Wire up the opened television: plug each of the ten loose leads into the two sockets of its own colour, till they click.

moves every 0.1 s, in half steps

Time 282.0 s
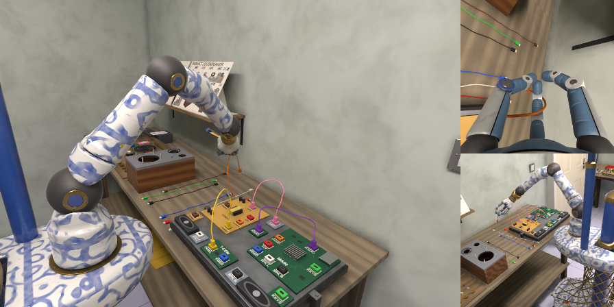C519 R497591519498563577586462534006t500491647i515509647m493504646e462506413

R440494495496538501500
R441500493493538502500
R448508490491532501500e501492475
R462502495497524501500e520504475
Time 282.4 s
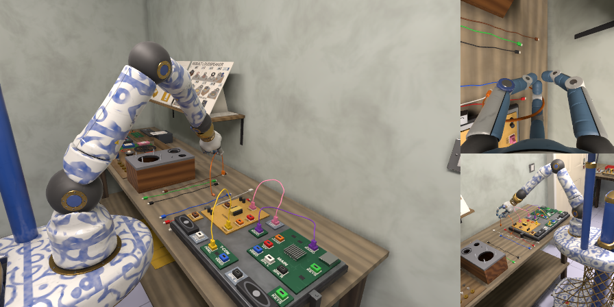C519 R485591518518567572592463511006t500491647i515509647m494504646e457501409

R474496497502522501500e509500488
R467496498501522498500
R451498499501528498500
R442500496501536498500
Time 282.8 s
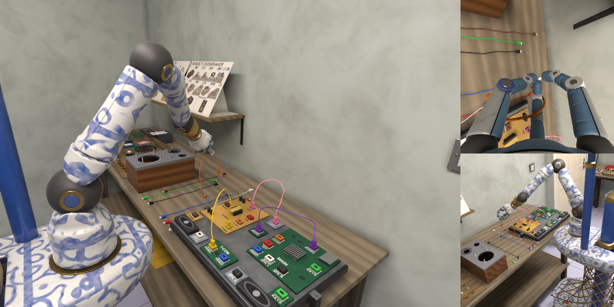C519 R478590517532566568592462494006t500491647i515509647m494504646e456500408

R438502495503540499500
R437504496503540499500
R442516496503538497500
R449528494503532497500
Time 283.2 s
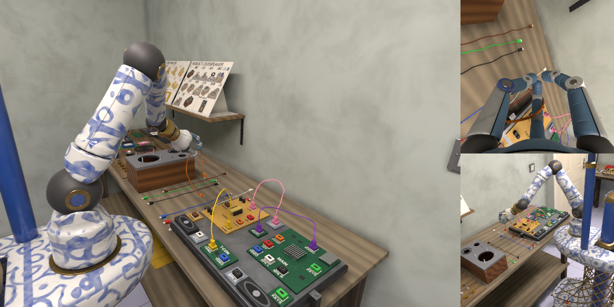C519 R465592515551564557586461466006t500491647i515509647m494504646e450501418

R465536498503522497500
R479540499503512499500
R495542502
R506542506
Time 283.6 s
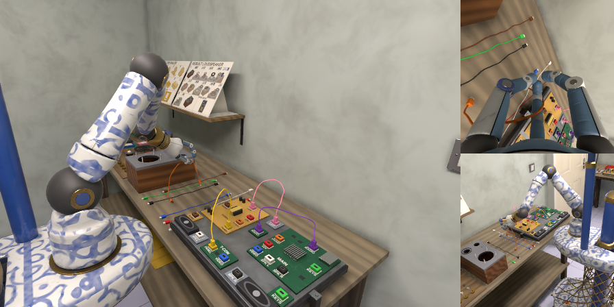C519 R460600515558562552581461456006t500491647i515509647m494504646e450506427

R517544512
R525542518e527538525
R533538520497500503500e529536519
R536534524494500506500e527530514
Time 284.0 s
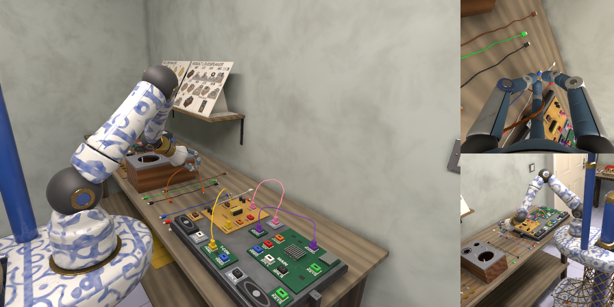C519 R465610519558563551581461457006t500491647i515509647m494504646e455514432

R537530526490500511500
R539530527488500517500
R537532526485500518500
R536534524485500518500
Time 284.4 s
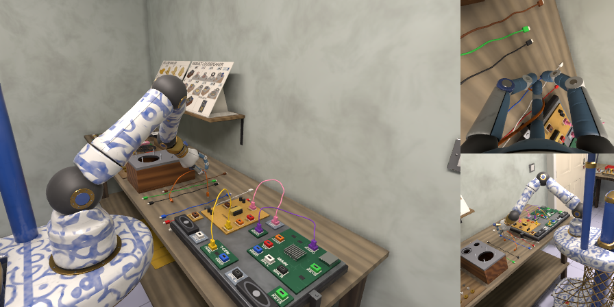C519 R473617524551574544585466460006t500491647i515509647m494504646e461520435

R536534524487498519500
R537536522487498519500
R535538521485500518500
R533538520483500517500
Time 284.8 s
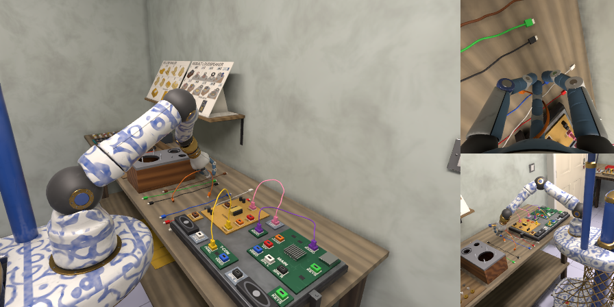C519 R481626529539585535589474463006t500491647i515509647m494504646e467530438

R534540519486500516500
R532542516488500517500
R531540515488500515500
R529538515490500509500
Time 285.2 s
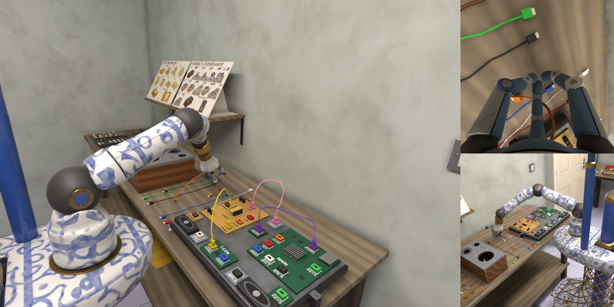C519 R487635533528593525592481466006t500491647i515509647m494504646e471544442

R523532513496498505500
R516522508499498502500
R508510503500500500500
hold
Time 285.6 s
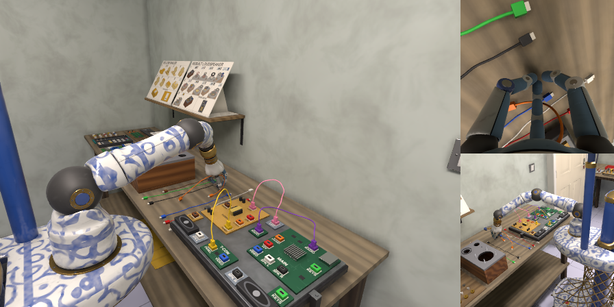C519 R491640535525594523593483467006t500491647i515509647m494504646e471551445

hold
hold
hold
hold
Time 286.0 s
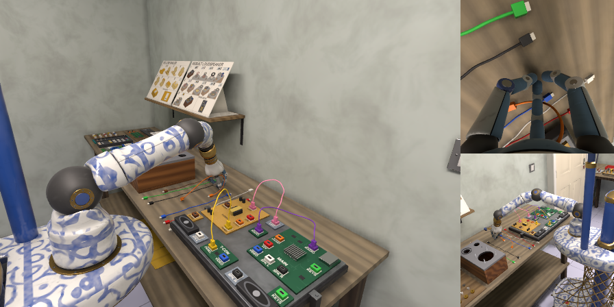C519 R491640535526594523593483467006t500491647i515509647m494504646e471551445

hold
Rt500492498i507504499m493504500
hold
Rt500492498i508504500m493504500
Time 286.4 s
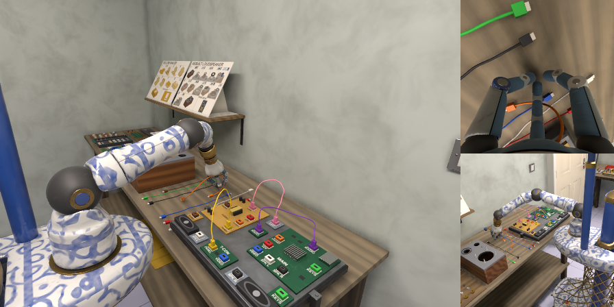C519 R491640535526594523593483467015t500486646i519511646m490506646e471551445

Rt500487501i510506501m493504500
Rt500485502i511506501m492504500
Rt500484501i510506500m491505500
Rt500484500i509505500m490506501
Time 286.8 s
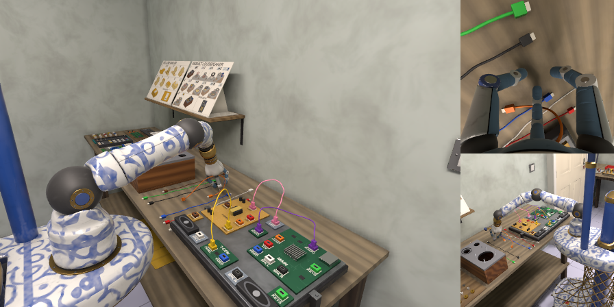C519 R491640535526594523593483467041t500470647i530517647m481511646e471551445

Rm491505501
Rm494504501
hold
hold
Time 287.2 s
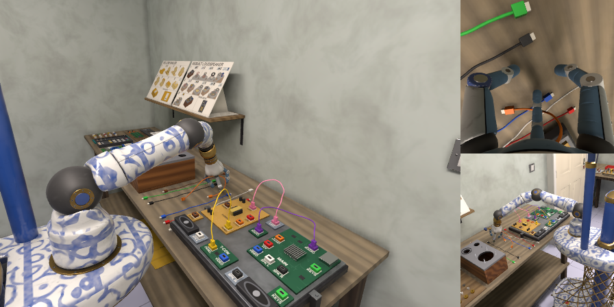C519 R491640535526594523593483467059t500459646i535520647m473516647e471551445

hold
hold
hold
hold
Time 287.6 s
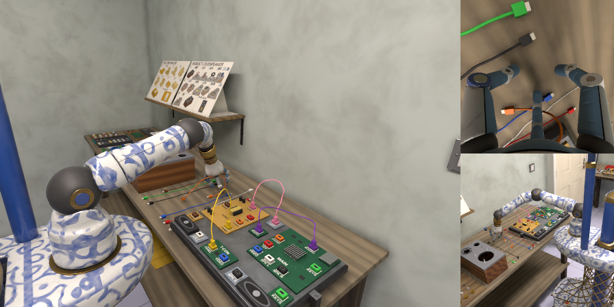C519 R491640535526594523593483467059t500459646i535520647m473516647e471551445

hold
hold
hold
hold
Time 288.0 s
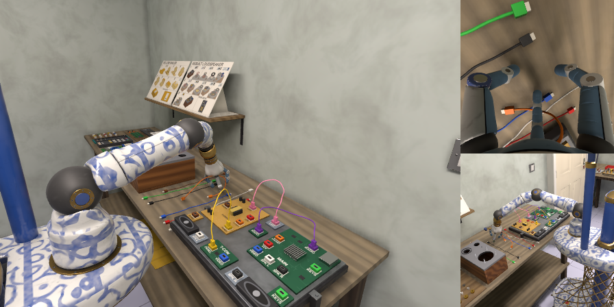C519 R491640535526594523593483467059t500459646i535520647m473516647e471551445

hold
hold
hold
hold
